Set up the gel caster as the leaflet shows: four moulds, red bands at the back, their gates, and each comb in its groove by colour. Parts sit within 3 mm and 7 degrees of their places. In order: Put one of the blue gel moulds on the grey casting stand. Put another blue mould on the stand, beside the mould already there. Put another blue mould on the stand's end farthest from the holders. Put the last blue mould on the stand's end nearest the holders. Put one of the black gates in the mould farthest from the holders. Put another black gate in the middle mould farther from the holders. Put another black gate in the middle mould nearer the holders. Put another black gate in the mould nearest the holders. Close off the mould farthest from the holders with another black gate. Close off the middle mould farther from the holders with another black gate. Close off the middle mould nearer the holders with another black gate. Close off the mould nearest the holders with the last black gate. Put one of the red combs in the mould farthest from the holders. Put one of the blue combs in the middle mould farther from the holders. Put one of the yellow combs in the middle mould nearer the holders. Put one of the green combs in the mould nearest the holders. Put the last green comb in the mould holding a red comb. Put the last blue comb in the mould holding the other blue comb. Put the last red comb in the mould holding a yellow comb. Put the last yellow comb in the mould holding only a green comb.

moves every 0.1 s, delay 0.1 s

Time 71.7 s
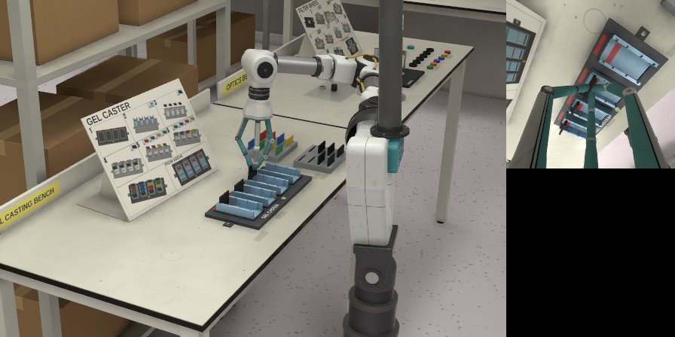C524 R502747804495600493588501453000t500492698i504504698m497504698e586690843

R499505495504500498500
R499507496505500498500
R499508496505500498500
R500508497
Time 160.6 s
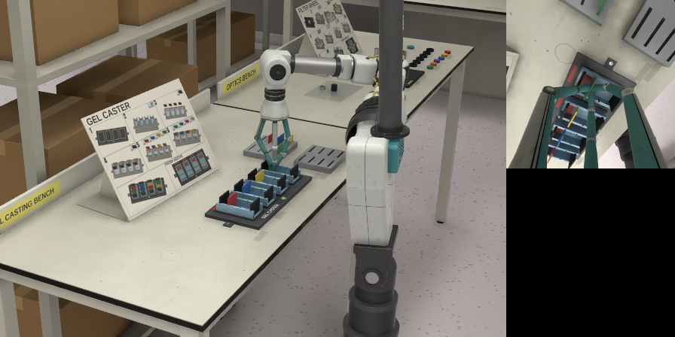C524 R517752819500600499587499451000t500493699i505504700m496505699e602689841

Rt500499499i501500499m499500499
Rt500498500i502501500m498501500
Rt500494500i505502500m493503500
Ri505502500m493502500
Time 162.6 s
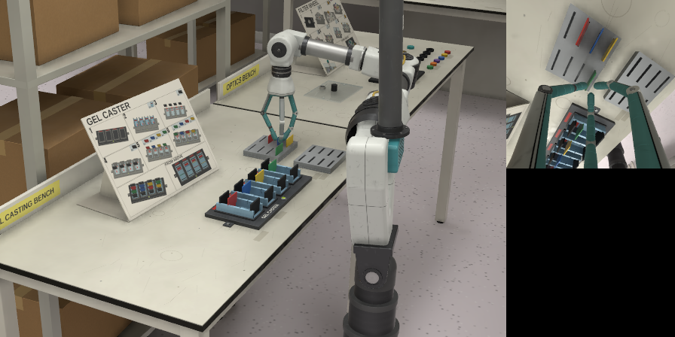C524 R523748858501600499589499454015t500486700i512507699m488508699e609686839

R501516498
R501509498
hold
hold
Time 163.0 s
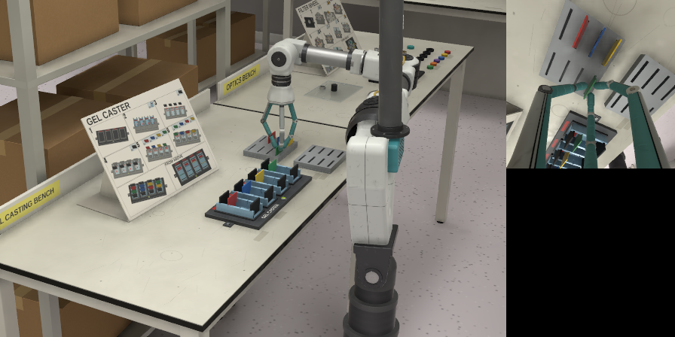C524 R523754859501600499589499454015t500486700i512507699m488508699e610687839

hold
Rt500503500i498499501m501499501
Rt500506500i496498501m503498501
Ri496497500m504497500
Rt500506500i494496500m505497500
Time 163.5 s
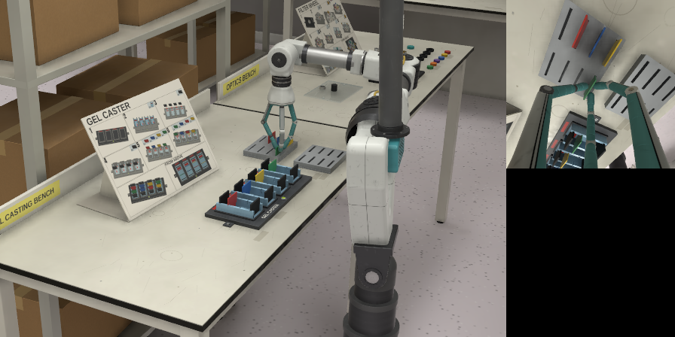C524 R523755859500600499589500454011t500489700i510506700m489507700e610687839

Rt500506500i495497500m505497500
Rt500501499i499499499
Rm505496499
Rt500513495i485490493m512491494
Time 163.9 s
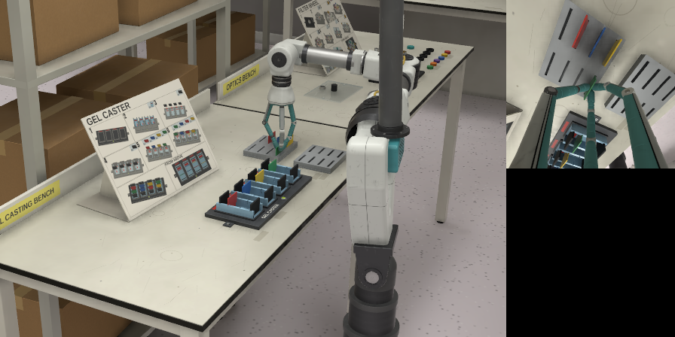C524 R523754859500600499589500454003t500492701i507505701m493505700e610687839

Rt500524491i473484487m522486488
Rt500531486i466479481m531481481
R500496498m531480481
R500484498m531480481
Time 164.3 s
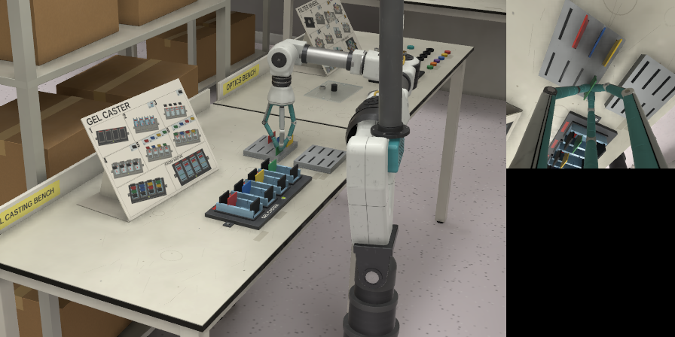C524 R523755859500600499589500454000t500494699i504504699m496504699e610687839

R500470497t500528488
R498461490i469478482
R496461479
R491472462
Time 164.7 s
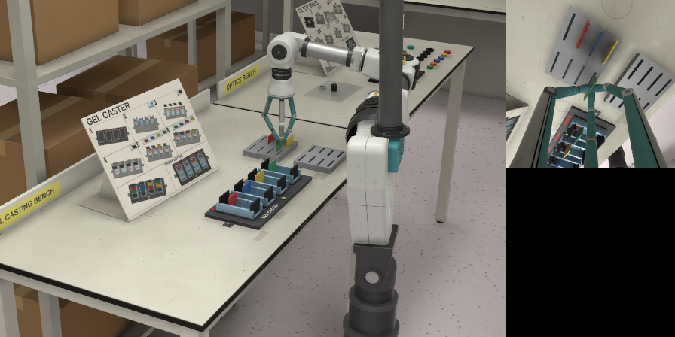C524 R523747858500600499589500454000t500494699i504504699m496504699e609686839

R486485446499499500500
R483494436
R483498432498500501500
R483499431
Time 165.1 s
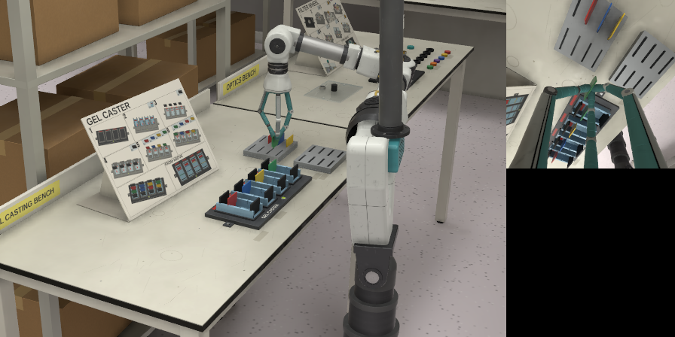C524 R518740842500600499589500455000t500494699i504504699m496504699e605687840

R483499431498500501500t500528487i469477481m531480481
R482498431
R482498432497500501500
R483499432e462506505
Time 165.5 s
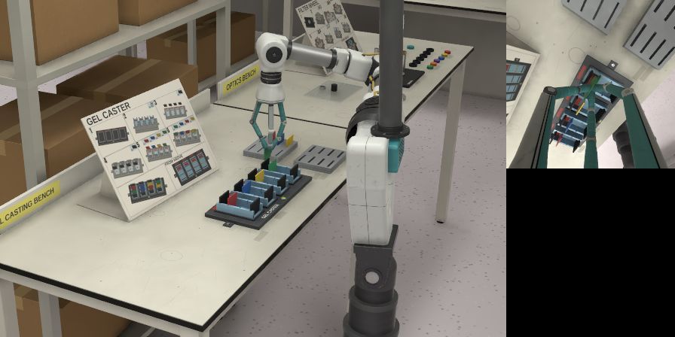C524 R512740818499600498589500455000t500494699i504504699m496504699e596689842

R483499432
R483499432498500500500
R482499432498500500500
R483499432497500501500
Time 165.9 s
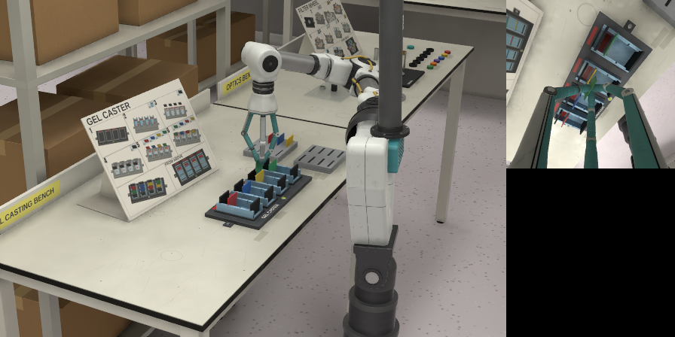C524 R506740795498600496589500454000t500494699i504504699m496504699e578692843

R483498432
R484499434498500501500i470476481
R485501438e443503484
R489509454
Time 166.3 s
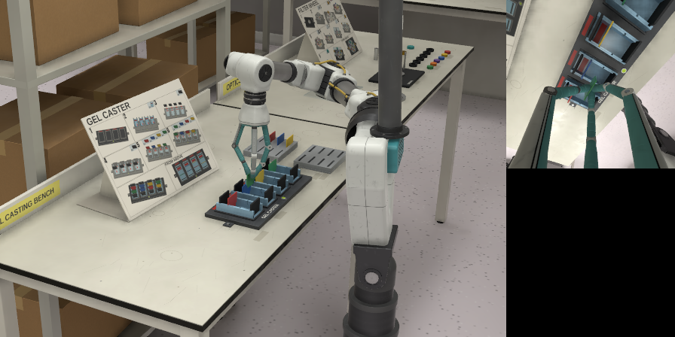C524 R500740771497600494589500454000t500494699i504504699m496504699e555695840

R494515471
R498515486
R500509495
R500503498499500501500
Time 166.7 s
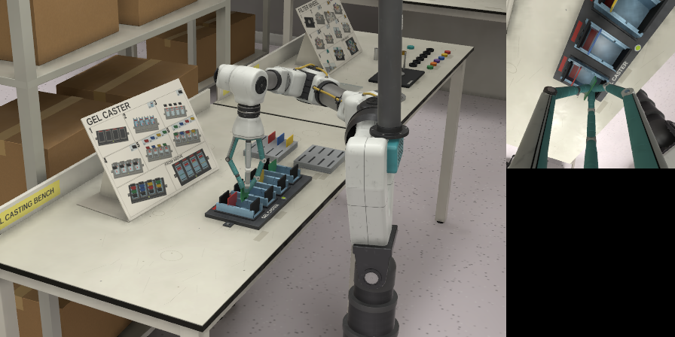C524 R496744759497600494589499454000t500494699i504504699m496504699e543696836

hold
hold
hold
R501501499499501500500
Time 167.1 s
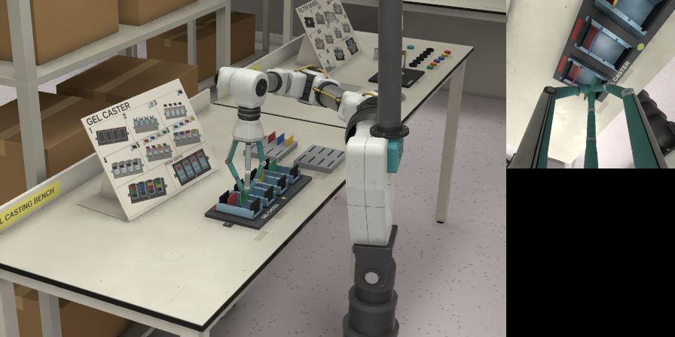C524 R496745759496600493589500454000t500494699i504504699m496504699e544697836

R501503500499503501500
R501506499
R500507497
R500506497i471475481
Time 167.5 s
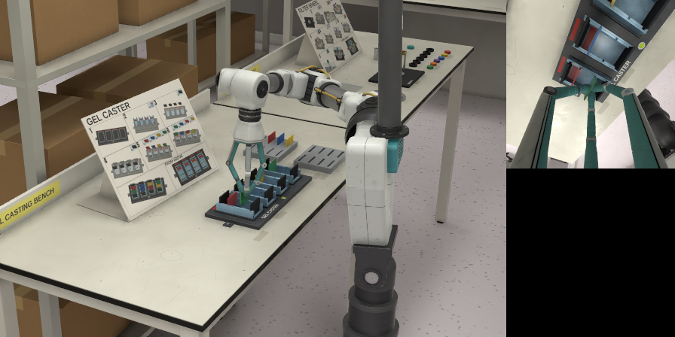C524 R496747759496600492588500452000t500494699i504504699m496504699e545697836

R500504498
R501502499
R501502500
R501502499501500499500
